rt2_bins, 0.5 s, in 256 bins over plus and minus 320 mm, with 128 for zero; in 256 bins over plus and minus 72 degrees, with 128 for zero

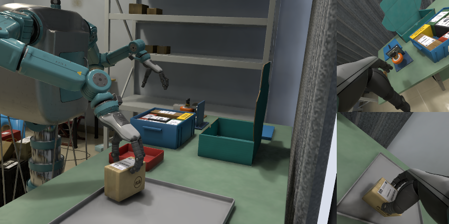R 513 -430 895, -1 0 -100, 91 -41 -1, 52, tips 15 14 124, 21 80 125, 4 81 125. L 361 414 972, 0 0 -100, -100 0 0, 96, tips 15 12 123, 21 -106 124, 4 -106 125. Base. Camera 779 -1197 1229, -20 95 -23, 97 22 5

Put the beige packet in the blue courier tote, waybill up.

0 127 150 166 128 128 146 157 128 128 128 128 128 128 128 128 128 128 128 128 128 128 128 0 128 128 128 128 128 128 128 128 128 128 128 128
